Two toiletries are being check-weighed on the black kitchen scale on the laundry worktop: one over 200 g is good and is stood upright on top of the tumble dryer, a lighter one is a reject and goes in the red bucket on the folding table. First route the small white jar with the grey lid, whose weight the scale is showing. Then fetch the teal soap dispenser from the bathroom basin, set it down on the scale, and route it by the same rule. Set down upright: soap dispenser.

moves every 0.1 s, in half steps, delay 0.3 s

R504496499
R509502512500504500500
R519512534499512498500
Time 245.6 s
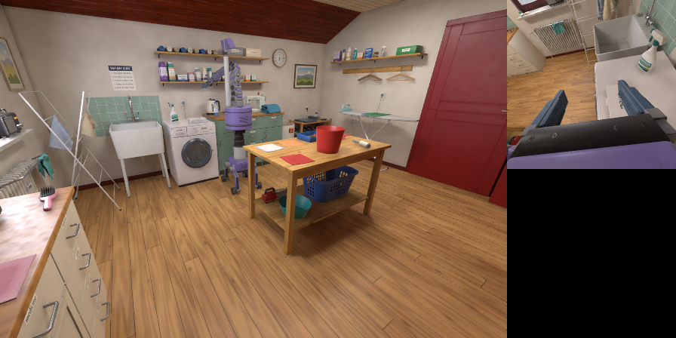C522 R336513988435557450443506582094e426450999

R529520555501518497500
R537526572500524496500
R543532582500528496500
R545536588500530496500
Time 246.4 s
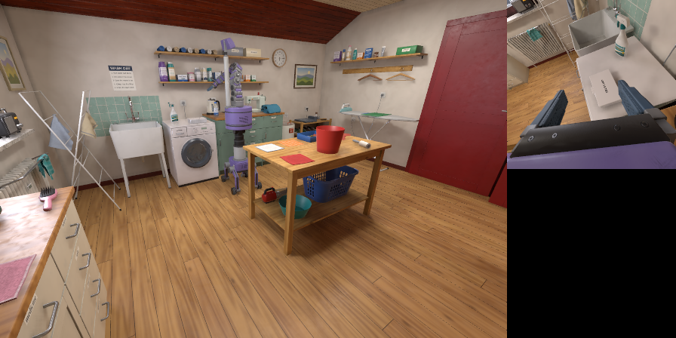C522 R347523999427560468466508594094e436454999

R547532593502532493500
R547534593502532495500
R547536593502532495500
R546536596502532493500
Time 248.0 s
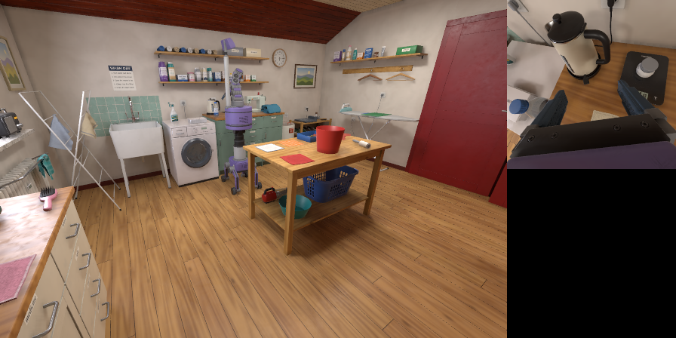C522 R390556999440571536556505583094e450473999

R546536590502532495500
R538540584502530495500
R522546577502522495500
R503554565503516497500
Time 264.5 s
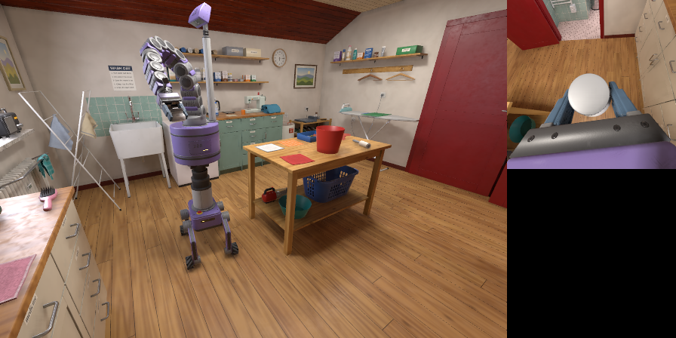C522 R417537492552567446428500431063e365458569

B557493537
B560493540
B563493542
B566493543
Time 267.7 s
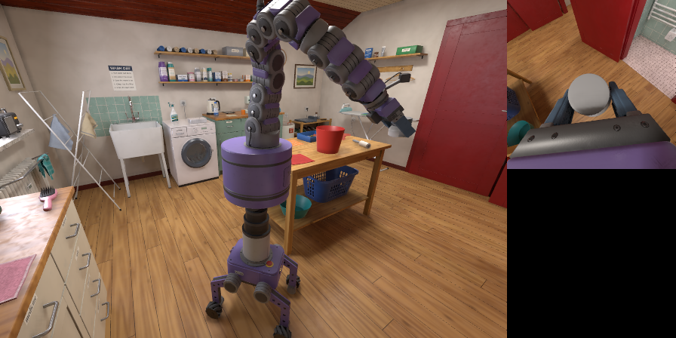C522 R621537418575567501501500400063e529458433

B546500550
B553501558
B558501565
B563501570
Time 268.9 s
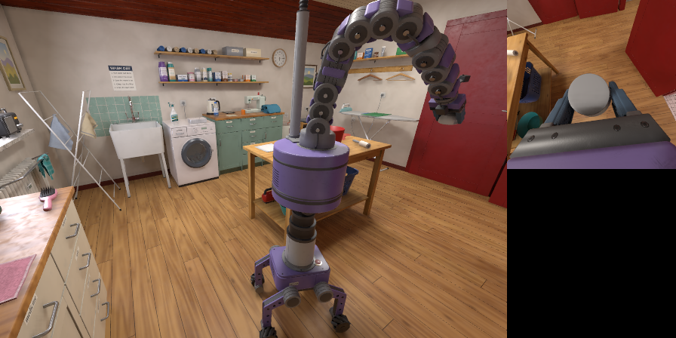C522 R711537479564567538551500414063e623458447

B550501556
B544500548
B535499539
B527499530
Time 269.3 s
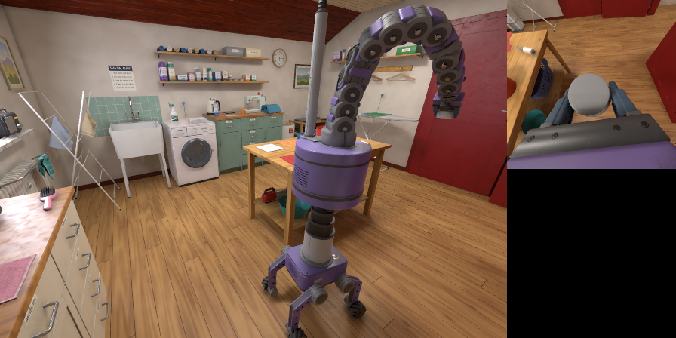C522 R736537515555567550567500426063e657458466

B518500520
B508500510
hold
hold
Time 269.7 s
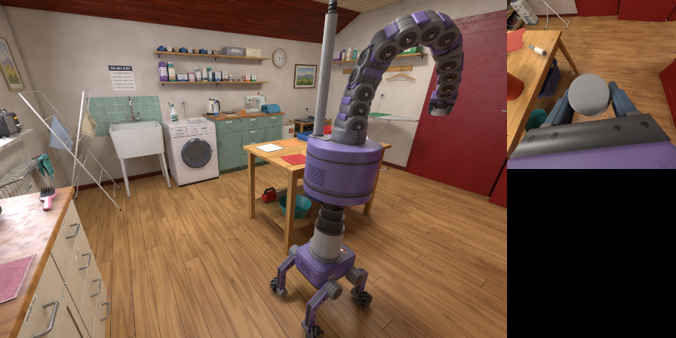C522 R747537539548567557576500435063e675458480

hold
hold
hold
R486496525498496501500
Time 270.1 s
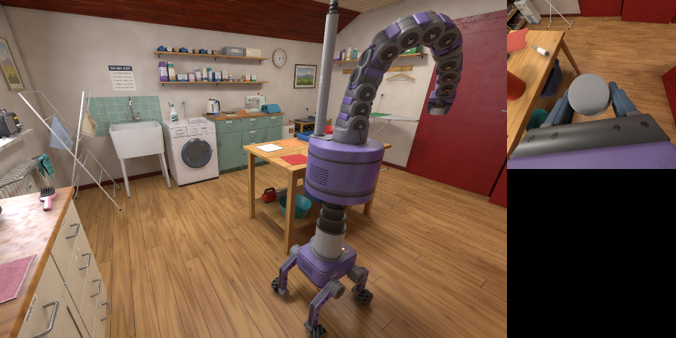C522 R748537542547567558577500436063e677458482

R474498550496492501500
R465498573494490502500
R457498586494488502500
R453498597494486502500
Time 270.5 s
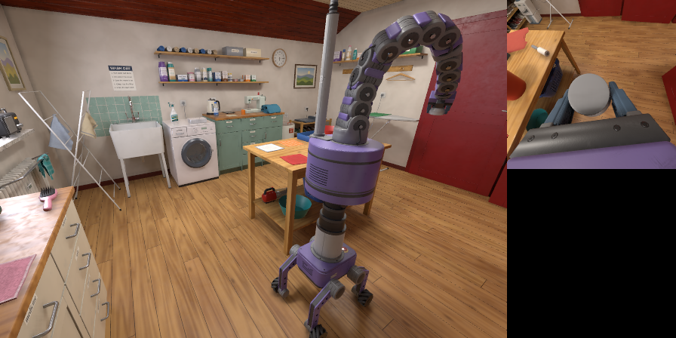C522 R747537544546567558578500437063e677458483

R451498599494486502500
R450496602495486504500
R450496600495484504500
R451498599494484502500
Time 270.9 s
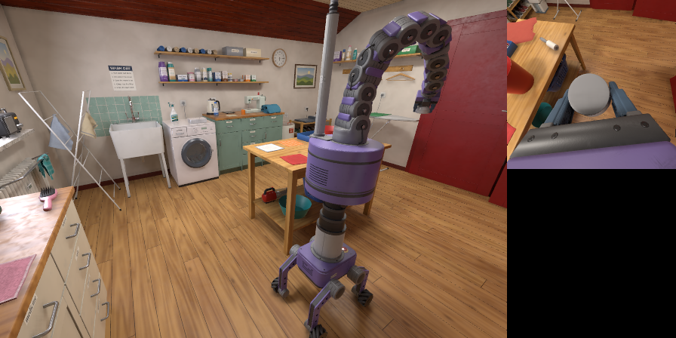C522 R740537562540571558583499444063e678454497

R451498599494486502500
R452496601494486502500
R454498600494484502500
R451504597495484504500
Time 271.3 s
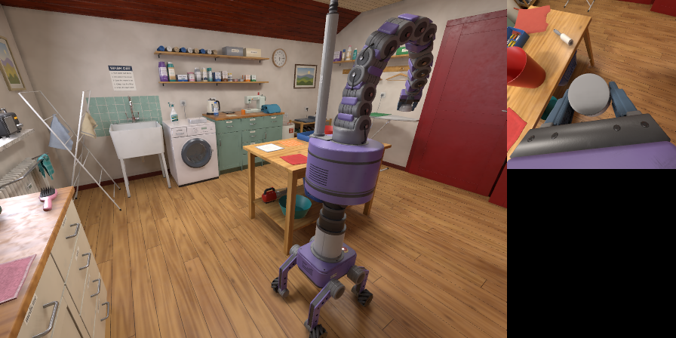C522 R730538585531575559589499454063e677451517

R447510592495484504500
R446512590494484502500
R445518589494484500500e482516584
R442526586492484501500e482522584
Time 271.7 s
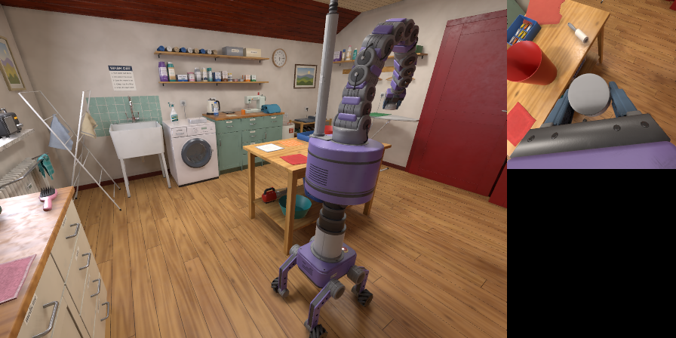C522 R720538607522578558593499465063e674450538

R439528582492484501500
R440526584494484500500
R441528584494484500500
R443530583494484500500
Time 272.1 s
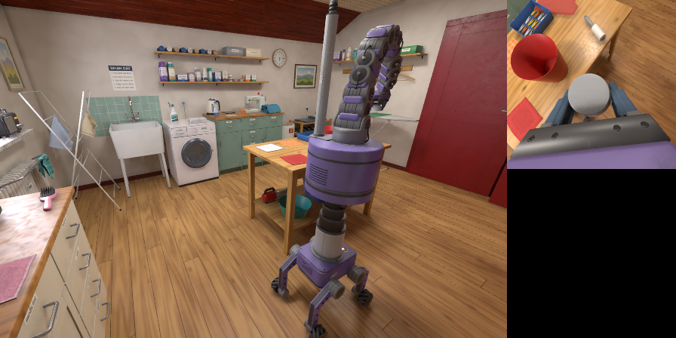C522 R708543627515582555597499476063e669453557

R443526583494484500500
R442530579492484501500
R445526582494484500500
R443530581494484502500
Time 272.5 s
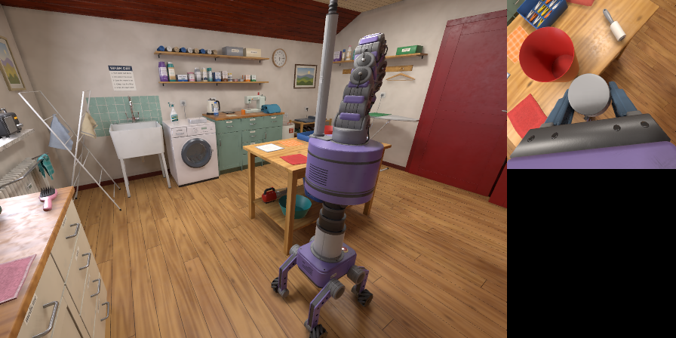C522 R695550647508585551599498488063e662459576

R443528583494484502500
R443526583494484500500
R445528582494484500500
R446534578494486502500
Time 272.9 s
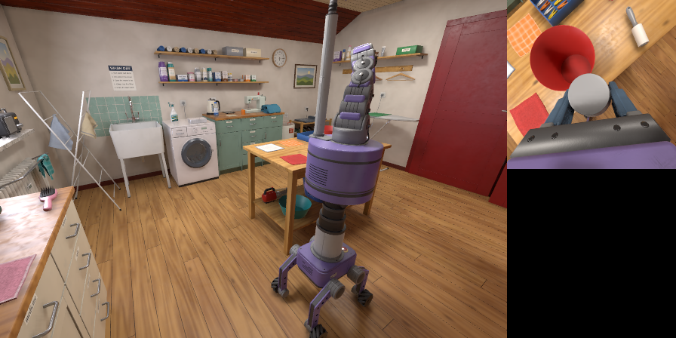C522 R682557666502589546600498500063e656468592

R451536576494486502500e514580565
R462548563496488501500e510580560
R474564550498492501500
R487580533500496500500
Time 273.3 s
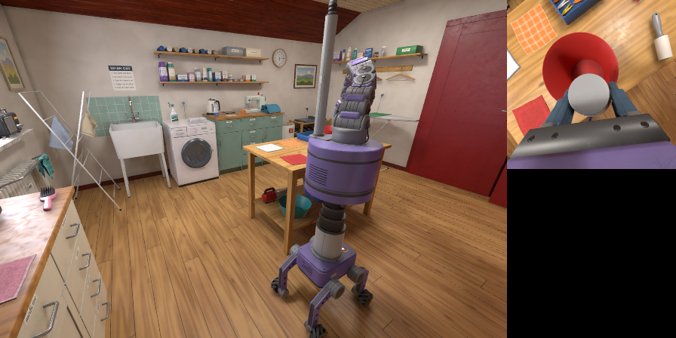C522 R669565684496592540599499512063e655483606

R496594518500498500500
R500598513
R503606509
R505608507
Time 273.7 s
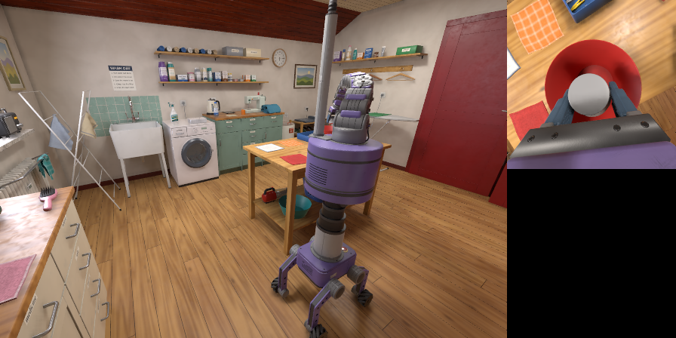C522 R662579697493593536598500519063e657500617

R502608506
R505600507
R507594506
R505584502
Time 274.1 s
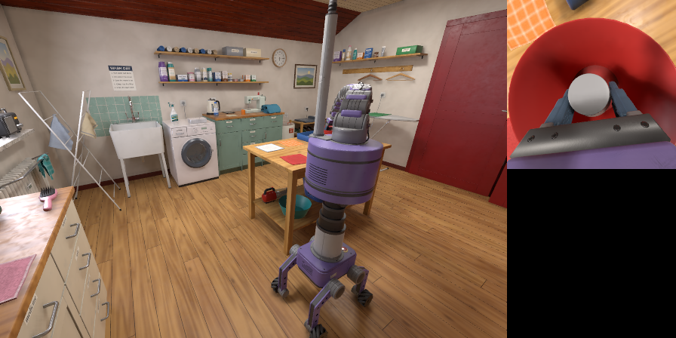C522 R661602700492593536598501520063e658519622

R506566504e481572518
R507550502e478558517
R506534498e484546508
R509516495e494534502
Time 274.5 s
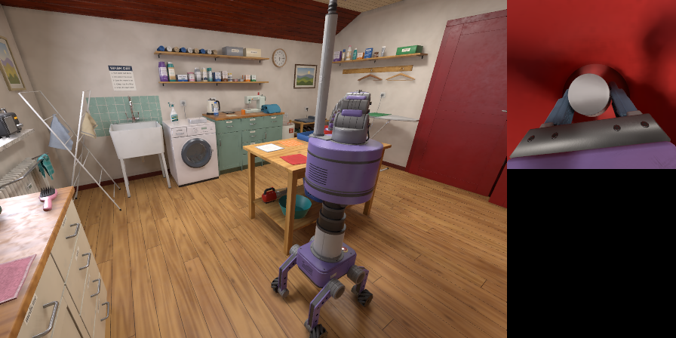C522 R660623702492593536598501520063e657539625

Re496522501
hold
hold
hold
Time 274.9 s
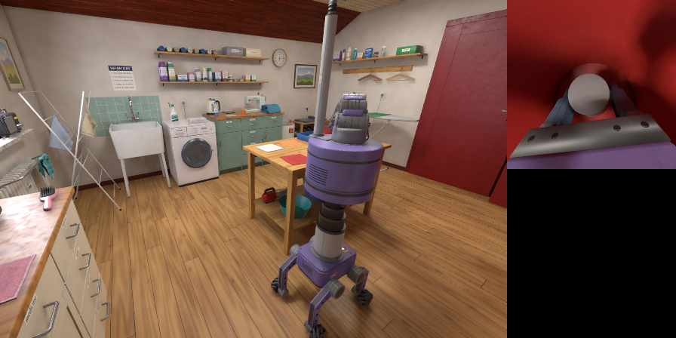C522 R661632703493593537598500520063e654546627

hold
R500496496
hold
hold
hold
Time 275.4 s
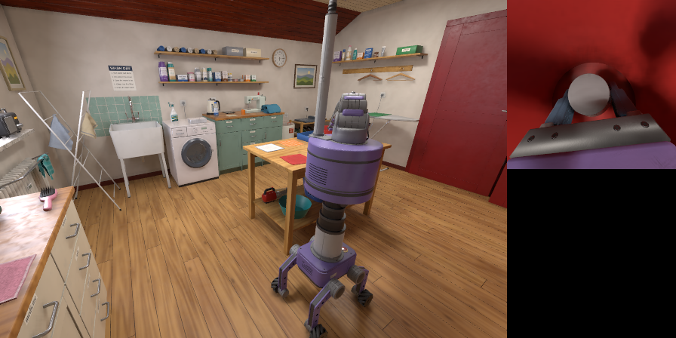C522 R661632703493593537598500519063e654546627

R499498496
R499502496
R499506496
R499506498
R499506498
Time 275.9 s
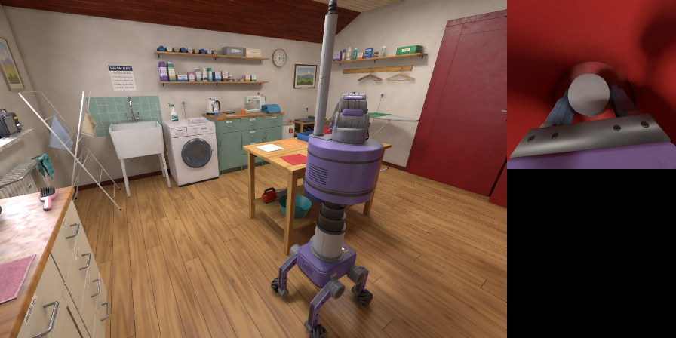C522 R661632703493593537598500519063e654546627

R500494496
hold
hold
hold
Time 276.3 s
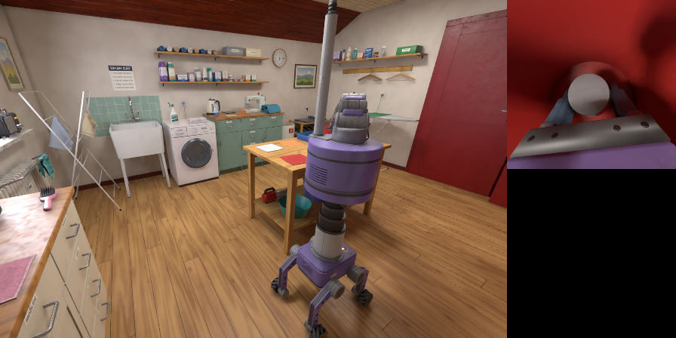C522 R661633703493592537598500519063e654547627

hold
hold
R499496498500500500513
hold
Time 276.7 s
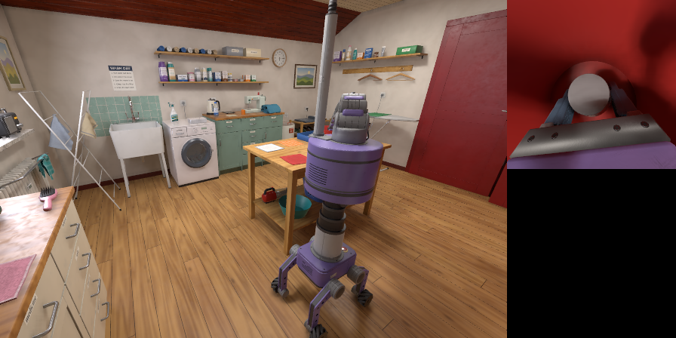C522 R661633703493593537598500519063e654547627

hold
hold
R499482496
R499460492
R500434489
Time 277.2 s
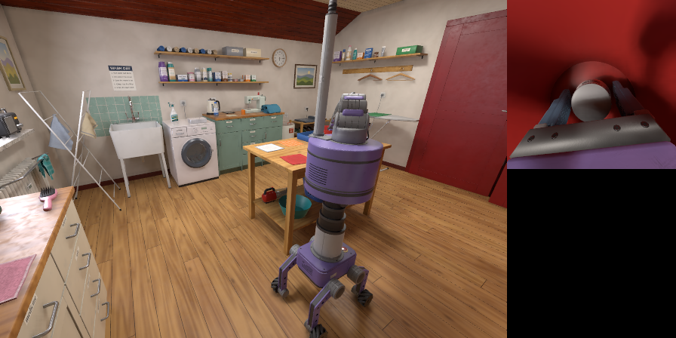C522 R661633703493593537598500519076e654547627

R503410490
R503400486
R503390486
R503388484
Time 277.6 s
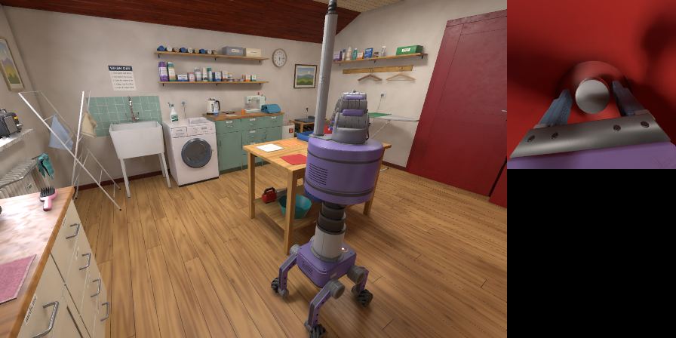C522 R661626702493593537598500519076e654538627

R503388484
R504388483500500500500
R507394478502502499500
R513402467502504499500
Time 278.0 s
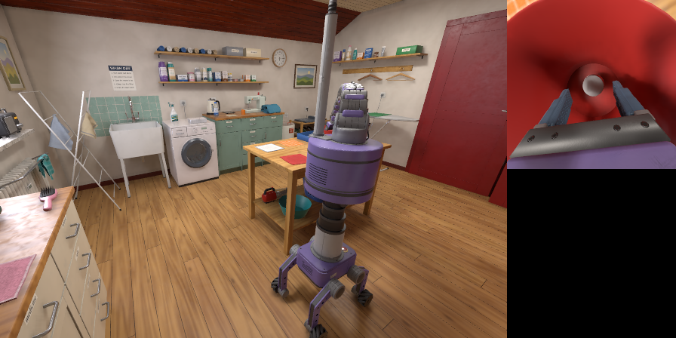C522 R662605699493593537598500519076e654516624

R520412456504506499500
R530422444507510497500
R538432430510514498500
R544440422510514498500
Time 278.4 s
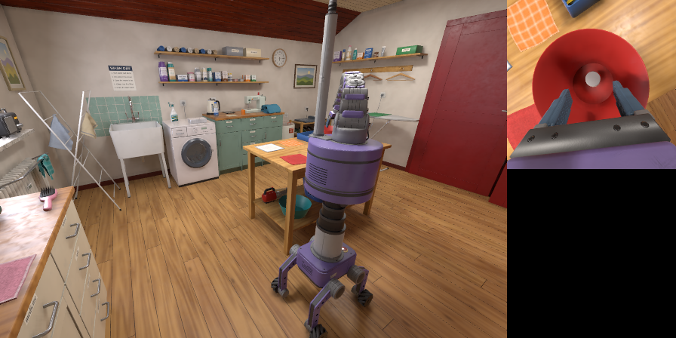C522 R664583694494592538598499518076e654496617

R548444416509516497500
R550444415511516496500
R550444415511516496500
R547446414511516496500
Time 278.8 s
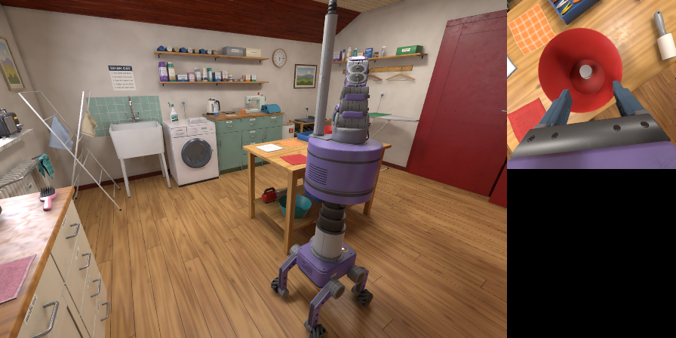C522 R671568680499589545600497509076e656478603

R550446415511518496500
R550444415511518496500
R550446415511516496500
R552444415511516496500
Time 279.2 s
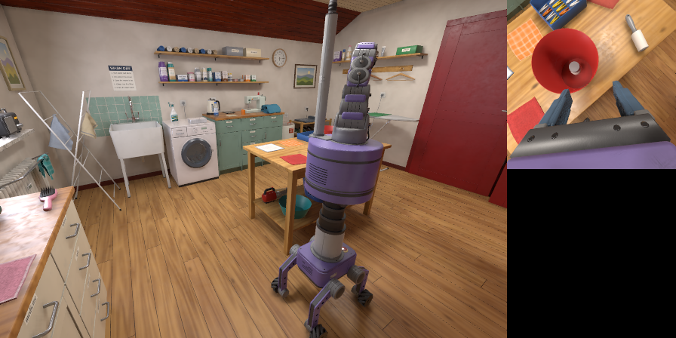C522 R681557662508585553600494496076e659465585

R550444415511518496500
R550446415511518496500
R550444415511518496500
R552446415511516496500
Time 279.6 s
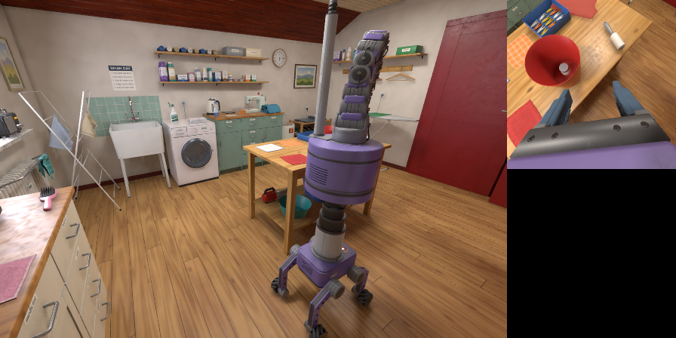C522 R691546644517579559598492483076e662455565

R549446414511516496500
R552444415511518496500
R552442415511518496500
R551446413511518496500
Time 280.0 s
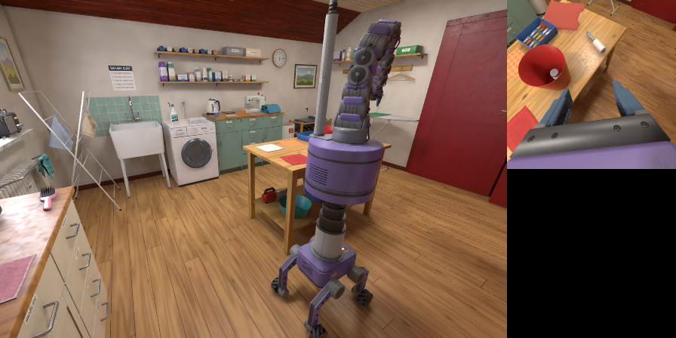C522 R701535625527573563595491470076e663449545

R551444413513518495500
R551444413513518495500
R552444415511516496500
R551444413512516498500
